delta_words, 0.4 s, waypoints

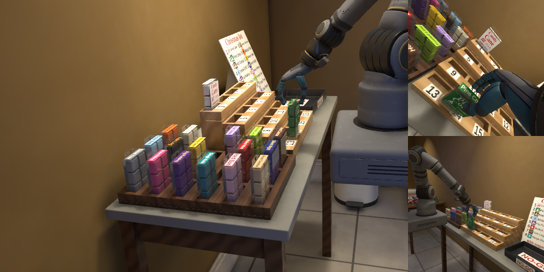R 232 331 1224, 0 100 0, -93 0 37, 38, tips 13 14 105, 18 65 106, 4 65 105. Base. Camera 1259, -3 32 95, 100 10 0

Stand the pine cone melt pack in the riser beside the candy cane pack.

R down 18 near 1 tipright 1 open 1t500500500i500500500m500501500 B500500500
